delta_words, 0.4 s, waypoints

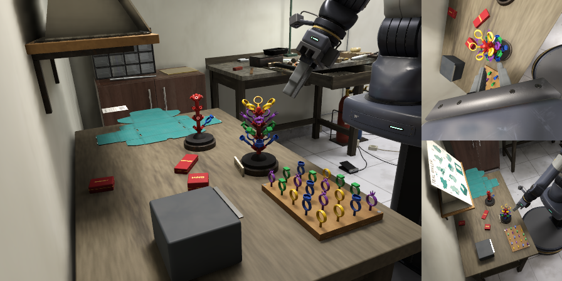R 167 162 690, -52 85 -7, 43 33 84, 27. Base. Camera 1151, -2 36 93, 100 6 0

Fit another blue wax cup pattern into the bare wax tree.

R right 13 down 36 near 41 tipaway 11 ccw 23 tipleft 8 B500500500
